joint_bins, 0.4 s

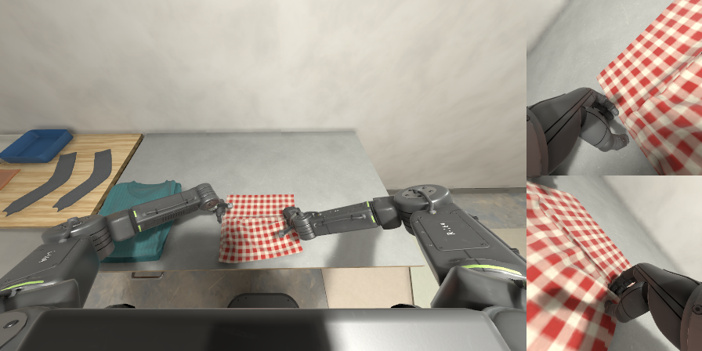R joints 61 32 -120 97 5 -51 103, 438 -105 813, 0 -1 -100, 98 21 -1, 20, tips 14 30 101, 17 61 104, 4 65 104, -10 63 102, -23 66 92. L joints 43 41 -79 90 42 -62 58, 450 179 830, -40 -1 -92, -92 -1 40, 34, tips 13 -16 104, 18 -63 105, 4 -63 105, -10 -63 102, -23 -65 92. Torso joints 867. Base. Head 0 52. Camera 129 0 1530, 61 0 -79, 0 -100 0

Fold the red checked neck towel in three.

128 128 128 127 129 128 127 48 127 121 131 128 129 129 128 126 128 128 124 128 128 123 128 128 129 128 130 125 129 130 109 128 128 128 128 128 128 128 128 128 128 128 128 128 128 128 128 128 128 128 128 128
